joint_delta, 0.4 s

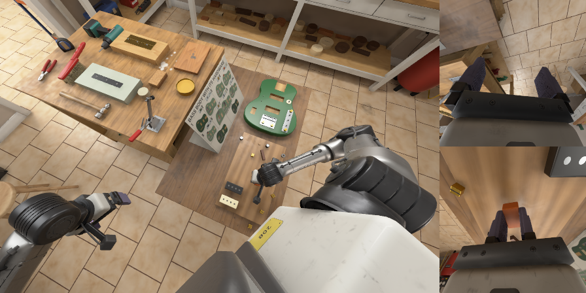R joints -8 57 -59 137 18 -82 124, 143 -238 71, 1 0 -100, 81 59 1, 25. L joints 62 56 -67 128 78 -99 68, 399 240 315, 0 0 -100, 0 100 0, 94. Torso joints 415. Base. Camera 201 -35 807, 26 -23 -94, -66 -75 0

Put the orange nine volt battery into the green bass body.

R562599586464675570438475 B500500500
